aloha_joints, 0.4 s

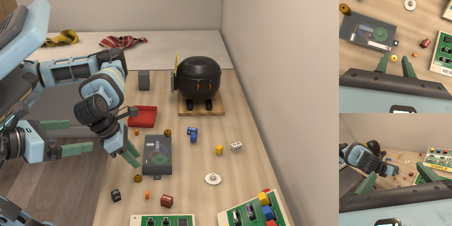R joints 103 55 -38 143 66 -63 -139, 444 -110 280, 66 69 -29, 73 -69 3, 110. L joints 128 20 -89 109 -113 97 100, 533 57 83, 49 13 -86, 23 -97 -1, 36. Torso joints 338. Base. Camera 761 -724 742, -13 84 -53, 99 15 -1
[2.236, 0.349, -1.562, 1.903, -1.976, 1.699, 1.746, 0.33, 1.796, 0.955, -0.657, 2.501, 1.160, -1.104, -2.430, 1.00, 0.338, 0.000, 0.000, 0.000]

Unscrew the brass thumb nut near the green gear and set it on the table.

[2.230, 0.308, -1.692, 2.032, -2.262, 1.758, 1.939, 0.33, 1.797, 0.955, -0.657, 2.501, 1.160, -1.105, -2.430, 1.00, 0.338, 0.000, 0.000, 0.000]
